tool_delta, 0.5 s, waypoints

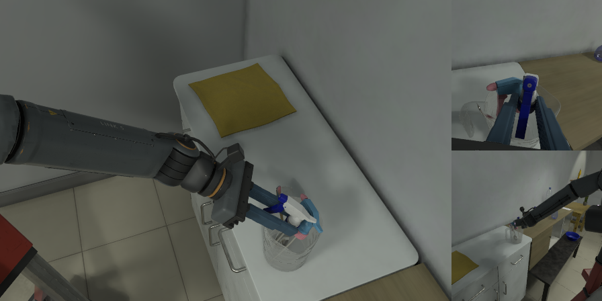R 133 712 384, 83 54 -16, -17 -4 -98, 29. Camera 869, 0 78 62, 100 0 0

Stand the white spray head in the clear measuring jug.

R497500502499500501512
